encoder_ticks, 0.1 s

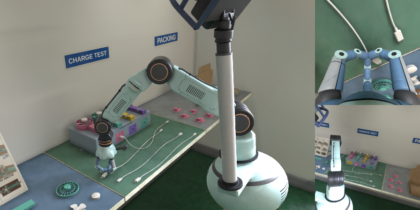R joints -32 46 88 -6 39 -77, 457 300 15, 1 1 -100, -40 92 1, 0, tips 0 -6 132, 7 4 133, -5 3 133. Torso joints 268. Base. Camera -369 1011 796, 55 -74 -38, -80 -59 -1
1689,2566,3053,1975,2489,1171,0,0,-6,132,7,4,133,-5,3,133,268,0,0,2048

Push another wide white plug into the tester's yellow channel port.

1697,2537,3072,1985,2491,1228,5,0,5,124,-8,-5,120,10,-6,120,268,0,0,2048
